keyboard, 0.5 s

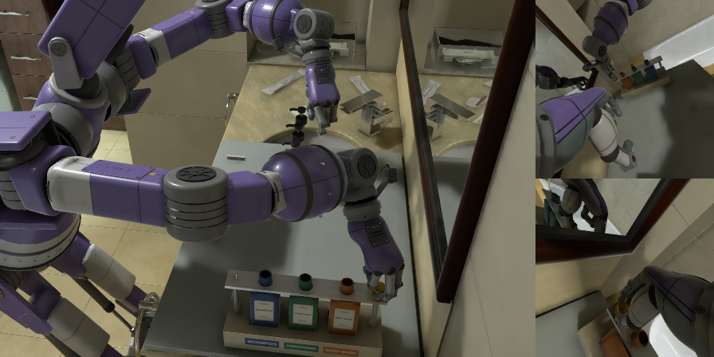R 198 744 665, 1 100 0, 38 0 -92, 18, tips 14 29 124, 24 61 126, 6 62 125, -10 43 56. L 105 645 1043, 0 100 1, -20 -1 98, 32, tips 16 -15 109, 16 -79 109, 6 -44 74, -10 -40 66. Base. Camera 921, 0 60 80, 100 0 0

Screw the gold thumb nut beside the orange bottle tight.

R> d1 r2 q6 thumb -1 -13 4 index 2 9 2 middle 0 7 2
